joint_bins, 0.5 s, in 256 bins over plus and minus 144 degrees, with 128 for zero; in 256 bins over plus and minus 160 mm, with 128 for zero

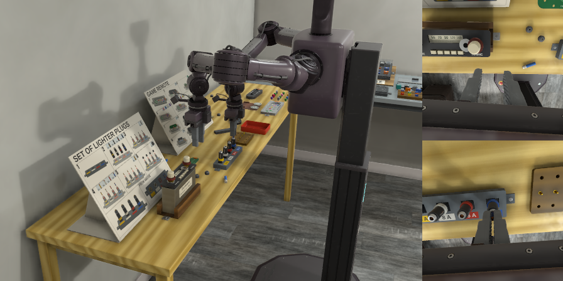R joints 94 32 -115 110 -67 -4 -15, 408 -112 890, 0 0 -100, 2 -100 0, 4. L joints 121 63 -123 122 -79 9 142, 400 278 1009, 0 0 -100, -6 -100 0, 32. Torso joints 775. Base. Camera -217 1651 1661, 35 -85 -40, -92 -39 1

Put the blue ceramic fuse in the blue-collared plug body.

127 128 128 127 129 127 128 0 128 128 128 128 128 128 128 73 128 128 128 128
